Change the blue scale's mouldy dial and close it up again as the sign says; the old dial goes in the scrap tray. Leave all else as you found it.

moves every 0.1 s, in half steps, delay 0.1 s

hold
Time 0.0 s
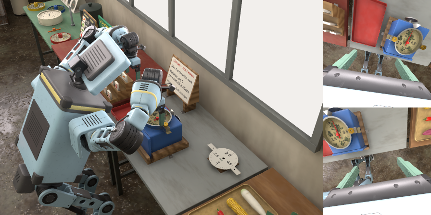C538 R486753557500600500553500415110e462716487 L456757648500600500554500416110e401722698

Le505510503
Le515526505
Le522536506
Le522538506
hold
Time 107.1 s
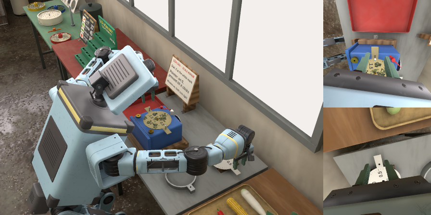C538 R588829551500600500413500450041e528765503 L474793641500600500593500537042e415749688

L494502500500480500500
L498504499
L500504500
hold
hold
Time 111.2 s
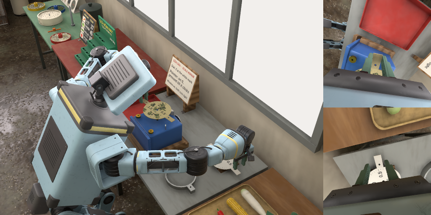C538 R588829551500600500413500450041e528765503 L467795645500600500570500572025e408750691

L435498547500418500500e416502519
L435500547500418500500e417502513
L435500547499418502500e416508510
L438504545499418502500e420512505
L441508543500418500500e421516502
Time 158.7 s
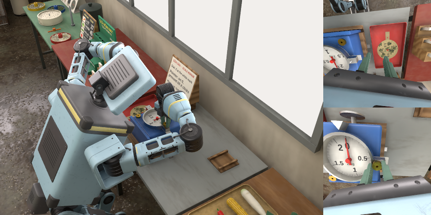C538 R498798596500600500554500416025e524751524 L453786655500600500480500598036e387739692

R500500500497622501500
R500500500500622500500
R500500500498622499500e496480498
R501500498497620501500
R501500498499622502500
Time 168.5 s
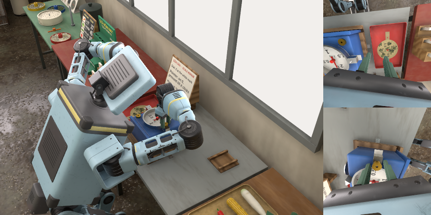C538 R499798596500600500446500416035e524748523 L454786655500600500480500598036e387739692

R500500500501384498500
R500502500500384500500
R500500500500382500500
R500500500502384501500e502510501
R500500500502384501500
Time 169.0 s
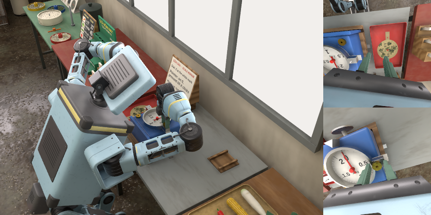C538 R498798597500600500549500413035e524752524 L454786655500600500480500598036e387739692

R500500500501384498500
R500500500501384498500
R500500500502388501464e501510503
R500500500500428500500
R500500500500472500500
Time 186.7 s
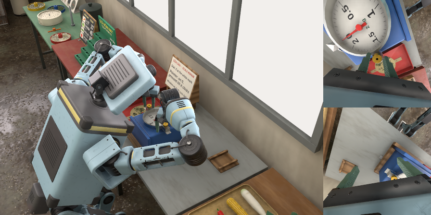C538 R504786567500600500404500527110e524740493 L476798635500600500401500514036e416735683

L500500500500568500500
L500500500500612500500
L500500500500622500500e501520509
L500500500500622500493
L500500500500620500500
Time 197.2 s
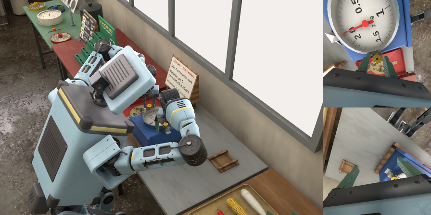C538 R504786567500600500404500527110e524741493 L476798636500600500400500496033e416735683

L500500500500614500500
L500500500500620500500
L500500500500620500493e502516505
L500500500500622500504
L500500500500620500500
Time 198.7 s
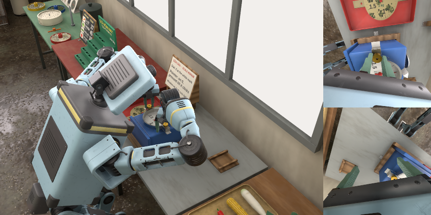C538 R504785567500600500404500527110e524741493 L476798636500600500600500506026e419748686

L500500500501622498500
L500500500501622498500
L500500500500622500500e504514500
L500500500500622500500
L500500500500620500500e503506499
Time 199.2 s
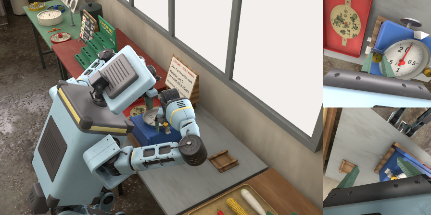C538 R504786567500600500404500527110e524741493 L476798636500600500549500413026e419752687

L500500500502620501500
L500500500502614501500
L500500500500572500500
L500500500500526500500
hold
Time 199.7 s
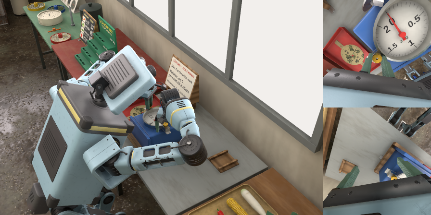C538 R504786567500600500404500527110e524740493 L476798636500600500454500411026e420755687

hold
L500500500500454500510
L500500500500406500500e500490500
L500500500500386500500
L500500500500384500500e496482498
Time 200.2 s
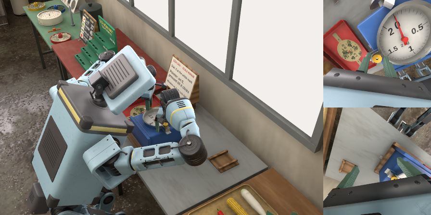C538 R504786567500600500404500527110e524741493 L476798636500600500485500401036e420754687

L500500500500384500500
L500500500498386499500
L500500500498384499500
L500500500500386500500e496482498
L501500498500386500500
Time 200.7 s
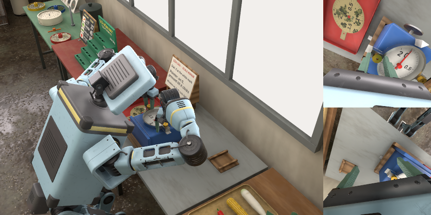C538 R504786567500600500404500527110e524741493 L476798636500600500579500439036e419751687

L501500498500384500500
L500500500500384500500
L499500502500386500500e497482497
L500500500498386499500
L500500500500386500500
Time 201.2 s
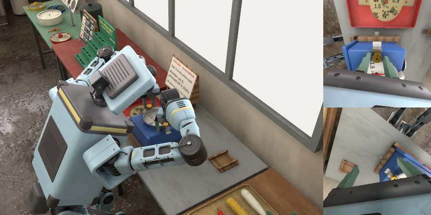C538 R504786567500600500404500527110e524741493 L476798636500600500592500540036e418747686

L500498500500384500500e497482497
L500500500500384500500
L500500500500386500500
L500502500500386500500e497484497
L500500500500384500500
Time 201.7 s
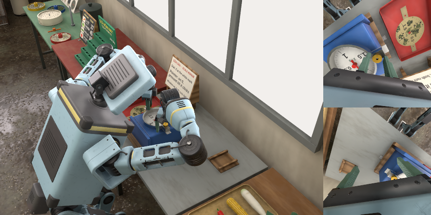C538 R504786567500600500404500527110e524741493 L476798635500600500510500599036e418743685

L500498500500386500500
L500500500500384500500e495480496
L500500500500384500500
L500500500500386500500
L500500500500392500464
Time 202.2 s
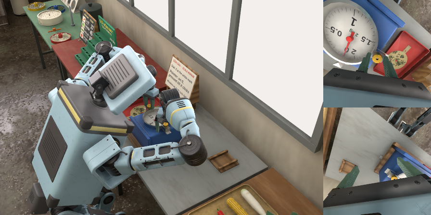C538 R504786567500600500404500527110e524741493 L476798636500600500418500557036e417738684

L500500500500432500500e498484495
L500500500500474500500
hold
L500500500500508500500
L500500500500546500500
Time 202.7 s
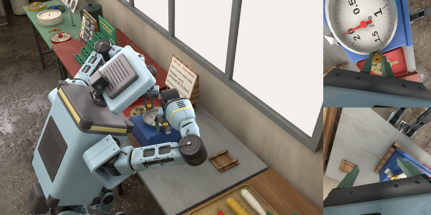C538 R504786567500600500404500527110e524741493 L476798636500600500400500509024e416736683

L500500500500586500500
L500500500500606500500
L500500500500608500500e503514503
L500500500500610500500
L500500500500610500500
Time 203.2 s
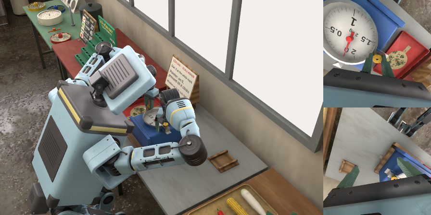C538 R504786567500600500404500527110e524741493 L476798636500600500431500573024e417739684

L500500500500610500500
L500500500500610500500e501510503
L500498500500610500500
L500498500500610500500
L500498500500608500500
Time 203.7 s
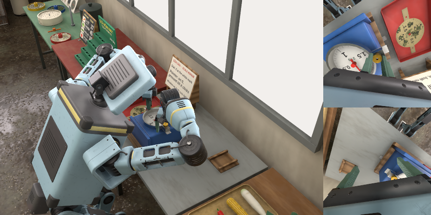C538 R504786567500600500404500527110e524741493 L476799636500600500526500597024e418743685

L500498500500610500500e501510503
L500498500500610500500
L500498500500610500500
L500498500500610500500e501512503
L500498500500610500500
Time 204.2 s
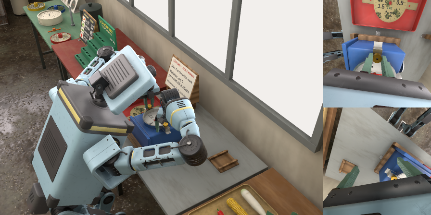C538 R504786567500600500404500527110e524741493 L476799636500600500598500520024e418748686

L500498500500610500500
L500498500500610500500e502508501
L500498500501610498500
L500498500501602498500
L500498500500564500500
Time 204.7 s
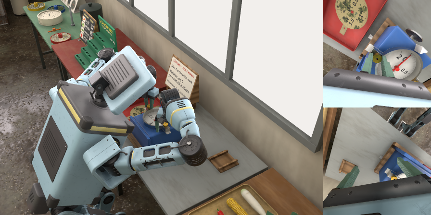C538 R504786567500600500404500527110e524741493 L476799636500600500569500428024e419752687

L500498500500524500500
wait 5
L500496500
hold
hold
L500496500500546500500
L500496500500584500500e500500500
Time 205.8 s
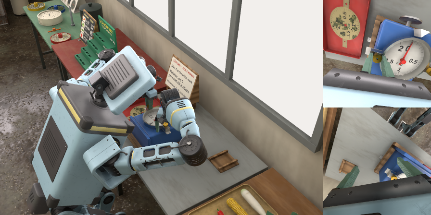C538 R504786567500600500404500527110e524741493 L476799636500600500554500416024e419752687

L500496500500564500500
L500496500500526500500
hold
hold
hold
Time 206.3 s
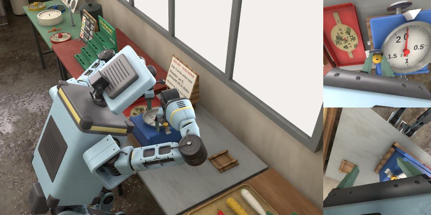C538 R504786567500600500404500527110e524741493 L476799636500600500516500401024e419753687

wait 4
L500494500500502500514
hold
hold
L498502499500500500500
L500490500
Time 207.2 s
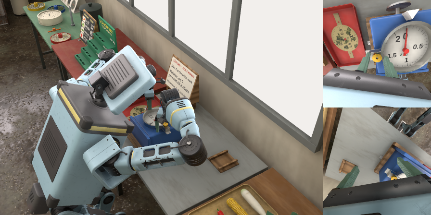C538 R504786567500600500404500527110e524741493 L476798636500600500516500401038e419752687

L500466500
L486442512500500500540
L459432535500500500540
L431438560500500500540
L411458578500500500540
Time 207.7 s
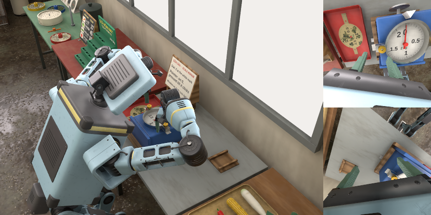C538 R504786567500600500404500527110e524741493 L470786640500600500516500401062e415748688

L415474575500500500540e394502530
L436486555
L463492532
L486498514
hold
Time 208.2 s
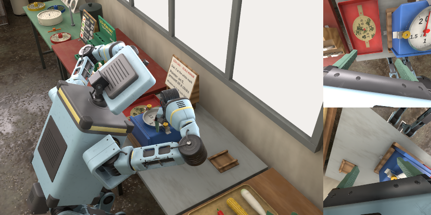C538 R504786567500600500404500527110e524740493 L453780655500600499516499401110e392749694

hold
L500500500
hold
hold
L502502501
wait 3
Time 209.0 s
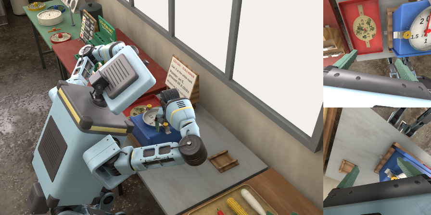C538 R504786567500600500404500527110e524740493 L454780655500600500516500401110e392749694

hold
hold
hold
hold
hold
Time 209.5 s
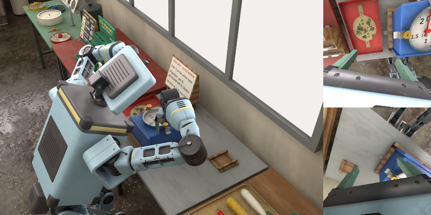C538 R504786567500600500404500527110e524740493 L454780655500600500516500401110e392749694

hold
hold
hold
hold
hold
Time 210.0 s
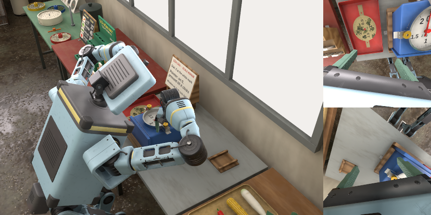C538 R504786567500600500404500527110e524740493 L454780655500600500516500401110e392749694

done
